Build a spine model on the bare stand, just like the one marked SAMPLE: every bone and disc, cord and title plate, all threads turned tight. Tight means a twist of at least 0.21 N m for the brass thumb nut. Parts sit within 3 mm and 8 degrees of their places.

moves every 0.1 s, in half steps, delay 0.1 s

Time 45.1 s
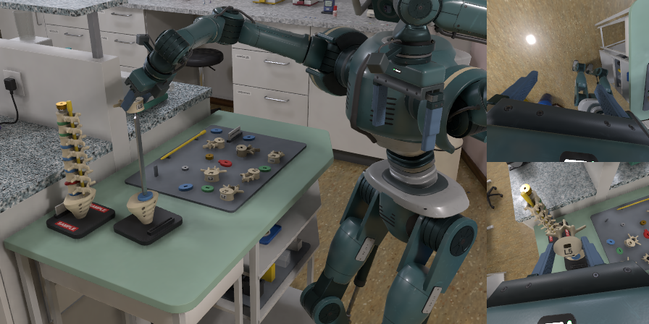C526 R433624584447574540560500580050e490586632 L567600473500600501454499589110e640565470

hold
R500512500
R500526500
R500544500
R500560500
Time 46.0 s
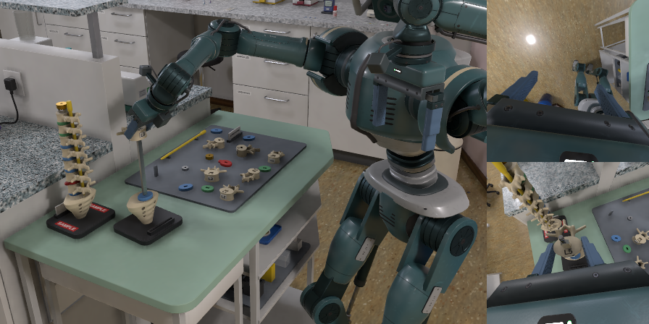C526 R433645584447574540560499580050e487595633 L567600474500600501454499589110e640565470

R498602500
R498600500
R498598500
R498596500e498540486
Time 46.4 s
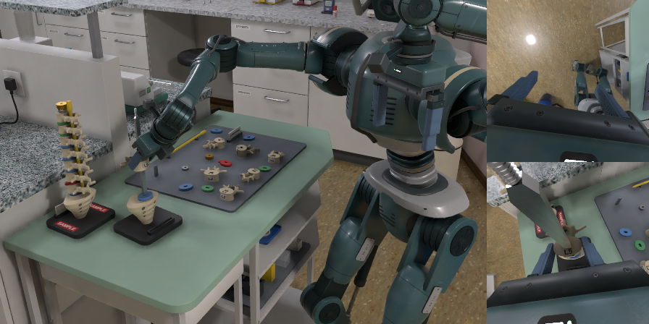C526 R433666584447574540560500580050e486605631 L567600474500600501454499589110e640565470

R498582500
R496562500
R496540500
R496522500
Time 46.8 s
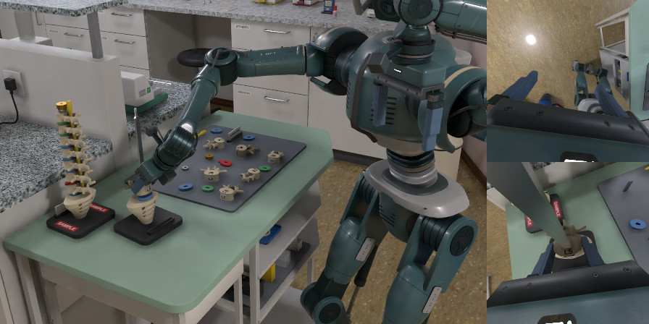C526 R433682584447574540560499580050e486613628 L568600474500600501454499589110e640564470

hold
hold
hold
R496504500498500500513
hold
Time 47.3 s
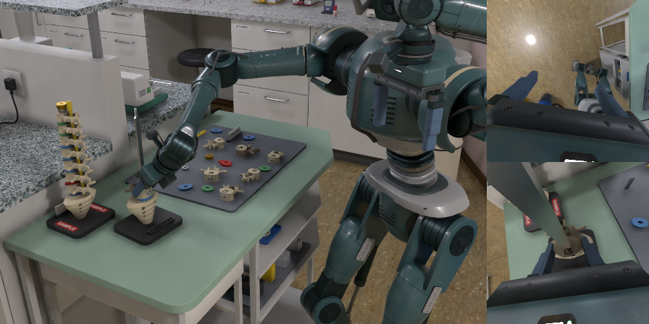C526 R433683584447574540560499580050e486614628 L568600474500600501454499589110e640564470

hold
hold
R511490493500498500500
R524480483
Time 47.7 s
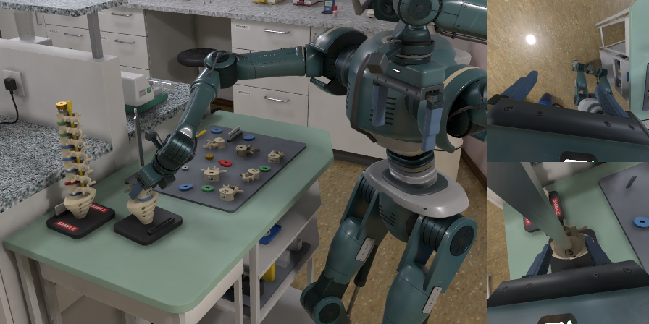C526 R433684584447575540560500580063e486615628 L567600473500600501454499589110e640564470

R534472484500494500500
R537468494500482500500
R532468520500468500497
R527470547502454500500
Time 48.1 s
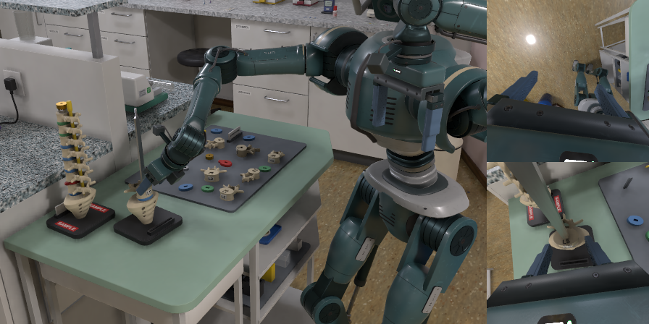C526 R439679581444575536554500584063e486611631 L567600473500600501454499589110e640564470

R522474567502444500500
R520476573500438500500
R519476575500438498497e563482652
R521476575500438498500e581490647
